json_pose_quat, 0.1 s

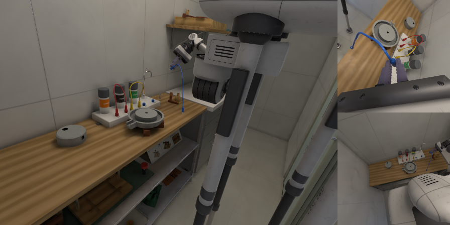R 614 -343 1121, 16 69 -70, 64 47 61, 13. Base. Camera 29 607 1325, 47 -77 -43, -82 -56 10
{"arm": {"position": [0.614, -0.343, 1.121], "rotation": [0.062, -0.346, -0.855, -0.380], "gripper": 0.013}, "base": [0.000, 0.000, 0.000]}

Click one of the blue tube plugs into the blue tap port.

{"arm": {"position": [0.621, -0.366, 1.077], "rotation": [0.074, -0.364, -0.834, -0.407], "gripper": 0.000}}
